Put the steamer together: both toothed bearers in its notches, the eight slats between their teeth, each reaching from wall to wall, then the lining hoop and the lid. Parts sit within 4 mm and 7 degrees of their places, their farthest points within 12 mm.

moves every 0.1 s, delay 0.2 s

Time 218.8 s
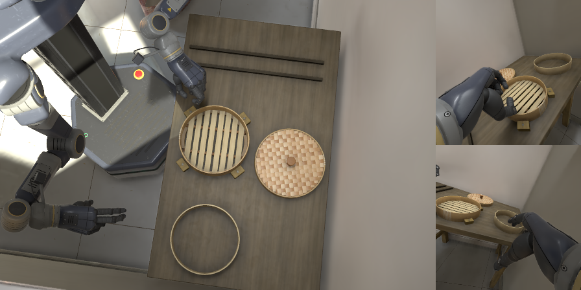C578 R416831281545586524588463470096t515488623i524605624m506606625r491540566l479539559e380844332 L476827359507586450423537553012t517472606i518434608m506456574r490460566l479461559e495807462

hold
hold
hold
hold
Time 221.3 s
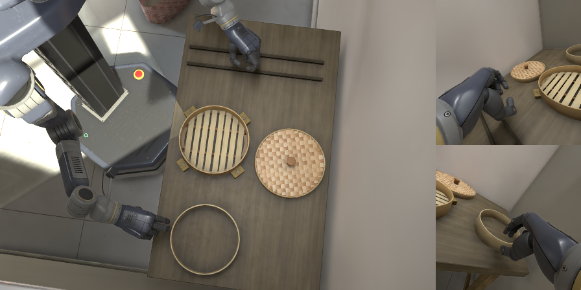C578 R456844272546588487581452466025t516526624i524566625m506566625r490540565l479539558e377846344 L516831386508586450423537552012t517472606i518434608m506456574r490460566l479461559e473770496

R510503498497502499500t499499500i500501500r500500501
R505501499
R502500499499501500500
hold
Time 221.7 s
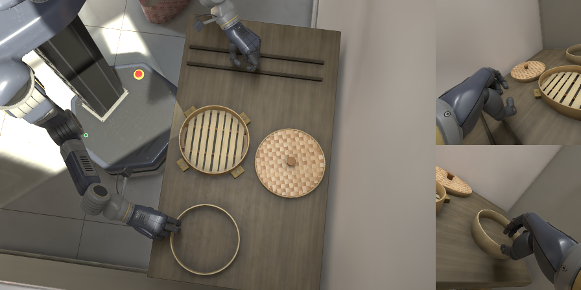C578 R462845271546587481580450466025t515527624i524567625m506567625r490540566l478539559e377846344 L516831386508586450423537552012t517472606i518434608m506456574r490460566l479461559e473770496

hold
hold
R498503500
R498506500
R498510500
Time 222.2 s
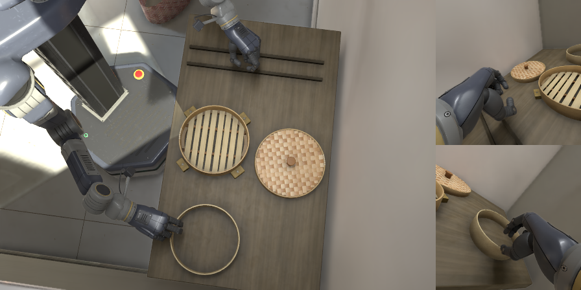C578 R462846270546587480580450466026t515526624i524567625m506567625r490540566l478539559e377846344 L516831386508586450423537552012t517472606i518434608m506456574r490460566l479461559e473770496

R498513500
R499513500
R499511500
R499508501
